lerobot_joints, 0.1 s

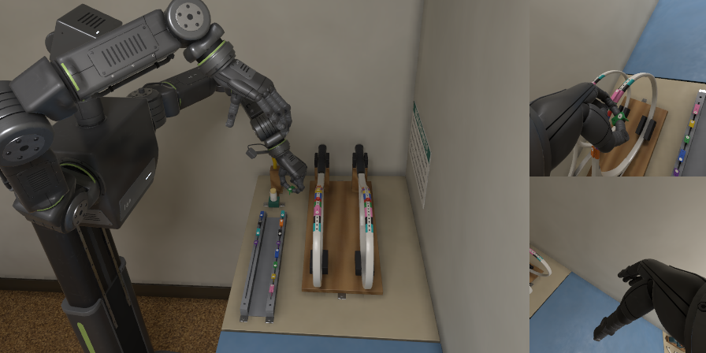R joints 161 30 -125 90 -60 76 -134, 483 -142 722, 0 0 -100, 100 0 0, 81, tips 13 -10 103, 18 89 104, 3 90 105, -11 90 102, -24 88 86. L joints 89 70 -103 125 60 -52 40, 459 226 309, -6 3 -100, -91 41 7, 3, tips 15 -28 90, 16 -48 91, 6 -38 52, -9 -36 47, -18 -35 42. Torso joints 891. Base. Camera 683 -836 1097, -23 80 -56, 97 22 -8
{"right_j1.pos": 160.9, "right_j2.pos": 30.5, "right_j3.pos": -125.3, "right_j4.pos": 89.8, "right_j5.pos": -60.3, "right_j6.pos": 75.7, "right_j7.pos": -133.6, "right_grip.pos": 100, "right_thumb_x.pos": 12.5, "right_thumb_y.pos": -10.4, "right_thumb_z.pos": 103.3, "right_index_x.pos": 17.8, "right_index_y.pos": 89.0, "right_index_z.pos": 104.3, "right_middle_x.pos": 3.3, "right_middle_y.pos": 89.6, "right_middle_z.pos": 105.3, "right_ring_x.pos": -10.6, "right_ring_y.pos": 89.9, "right_ring_z.pos": 102.2, "right_little_x.pos": -23.7, "right_little_y.pos": 87.8, "right_little_z.pos": 85.8, "left_j1.pos": 89.4, "left_j2.pos": 70.5, "left_j3.pos": -103.1, "left_j4.pos": 125.3, "left_j5.pos": 60.3, "left_j6.pos": -51.9, "left_j7.pos": 40.3, "left_grip.pos": 3, "left_thumb_x.pos": 14.6, "left_thumb_y.pos": -27.8, "left_thumb_z.pos": 90.0, "left_index_x.pos": 15.9, "left_index_y.pos": -47.9, "left_index_z.pos": 91.5, "left_middle_x.pos": 5.5, "left_middle_y.pos": -37.9, "left_middle_z.pos": 52.4, "left_ring_x.pos": -8.8, "left_ring_y.pos": -35.6, "left_ring_z.pos": 46.7, "left_little_x.pos": -18.3, "left_little_y.pos": -35.0, "left_little_z.pos": 42.4, "t1.pos": 890.6, "forward.pos": 0.0, "left.pos": 0.0, "turn_left.pos": 0.0}

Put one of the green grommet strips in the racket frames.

{"right_j1.pos": 160.8, "right_j2.pos": 30.4, "right_j3.pos": -125.3, "right_j4.pos": 89.5, "right_j5.pos": -60.2, "right_j6.pos": 75.8, "right_j7.pos": -133.8, "right_grip.pos": 100, "right_thumb_x.pos": 12.5, "right_thumb_y.pos": -10.3, "right_thumb_z.pos": 103.3, "right_index_x.pos": 17.8, "right_index_y.pos": 89.0, "right_index_z.pos": 104.3, "right_middle_x.pos": 3.3, "right_middle_y.pos": 89.6, "right_middle_z.pos": 105.3, "right_ring_x.pos": -10.6, "right_ring_y.pos": 89.9, "right_ring_z.pos": 102.2, "right_little_x.pos": -23.7, "right_little_y.pos": 87.8, "right_little_z.pos": 85.8, "left_j1.pos": 88.1, "left_j2.pos": 61.1, "left_j3.pos": -101.5, "left_j4.pos": 120.5, "left_j5.pos": 43.6, "left_j6.pos": -64.3, "left_j7.pos": 74.9, "left_grip.pos": 0, "left_thumb_x.pos": 15.3, "left_thumb_y.pos": -32.8, "left_thumb_z.pos": 88.0, "left_index_x.pos": 16.4, "left_index_y.pos": -43.4, "left_index_z.pos": 89.1, "left_middle_x.pos": 5.5, "left_middle_y.pos": -37.9, "left_middle_z.pos": 52.4, "left_ring_x.pos": -9.0, "left_ring_y.pos": -35.8, "left_ring_z.pos": 46.5, "left_little_x.pos": -18.0, "left_little_y.pos": -35.0, "left_little_z.pos": 42.4, "t1.pos": 889.8, "forward.pos": 0.0, "left.pos": 0.1, "turn_left.pos": 0.0}
